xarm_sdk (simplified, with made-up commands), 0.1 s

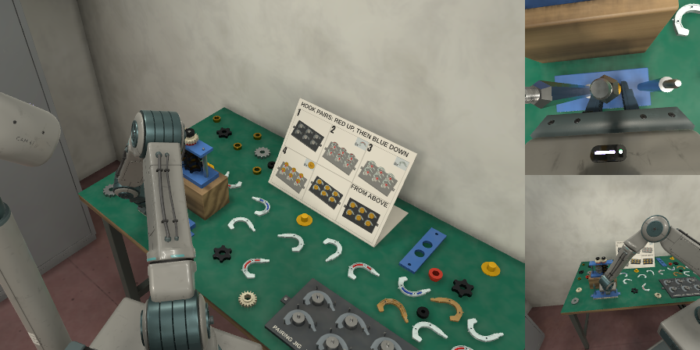R 539 324 866, 46 -18 -87, -36 -93 0, 29. Base. Camera -376 -352 1971, 70 28 -66, 37 -93 -1
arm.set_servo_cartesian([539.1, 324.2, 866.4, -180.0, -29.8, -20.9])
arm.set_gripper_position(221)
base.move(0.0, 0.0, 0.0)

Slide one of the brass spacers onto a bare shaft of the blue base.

arm.set_servo_cartesian([539.1, 324.4, 861.1, -180.0, -29.8, -20.9])
arm.set_gripper_position(3)
